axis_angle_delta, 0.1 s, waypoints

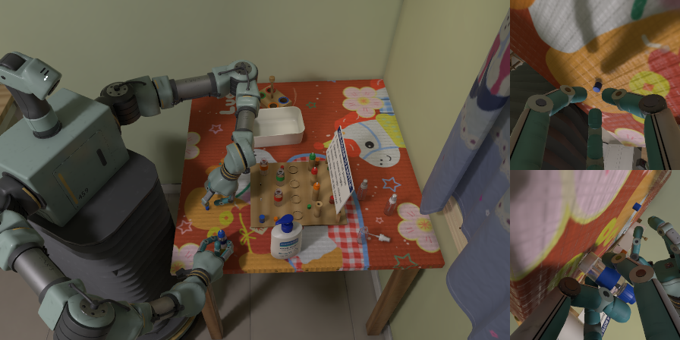R 429 95 24, -17 90 -41, -9 40 91, 29, tips 0 28 102, 20 7 151, -17 4 150. L 325 205 48, -40 -21 -89, 86 25 -44, 23, tips 0 18 146, 17 -10 147, -17 -10 147. Base. Camera 836 -369 1102, -33 54 -77, 87 48 -3

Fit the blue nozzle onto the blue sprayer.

right position: 0.0 0.0 -0.1; rotation: -0.78 0.62 -0.06 0.1; gripper: 1.4; thumb: 0.0 0.0 -0.1; index: -2.0 -0.6 -0.8; middle: 1.7 -0.4 -0.7
left position: -1.0 -0.8 0.6; rotation: 0.46 -0.89 0.00 19.8; gripper: 2.4; thumb: 0.0 0.2 0.1; index: 0.0 0.0 0.0; middle: 0.0 0.0 0.0
base: 0.0 0.0 0.1
